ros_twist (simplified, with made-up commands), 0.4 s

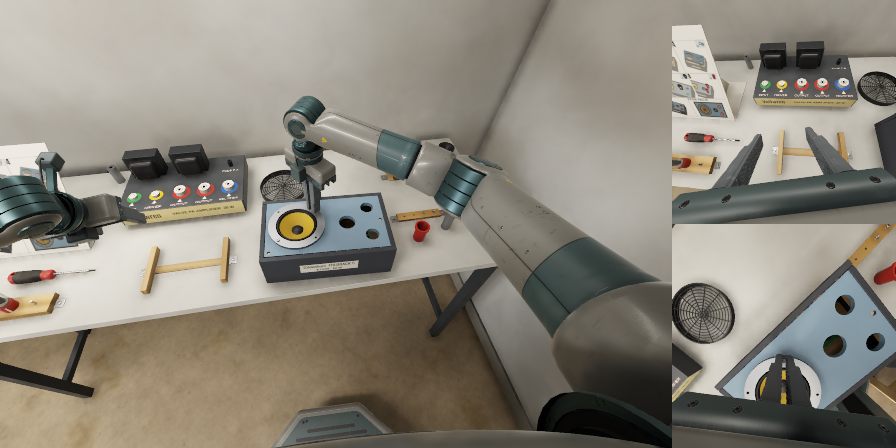R 660 -6 133, -1 0 -100, -79 -62 1, 7. L 586 425 211, 56 14 -82, 24 -97 0, 78. Base. Camera 132 -6 724, 61 -7 -79, -11 -99 0

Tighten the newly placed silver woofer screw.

right_twist: {linear: {x: 0.000, y: 0.000, z: 0.001}, angular: {x: 0.00, y: 0.00, z: -1.01}}
right_gripper: {position: 0.022}
left_twist: {linear: {x: 0.000, y: 0.000, z: 0.000}, angular: {x: 0.00, y: 0.00, z: 0.00}}
left_gripper: {position: 0.078}
cmd_vel: {linear: {x: 0.000, y: 0.000}, angular: {z: 0.000}}
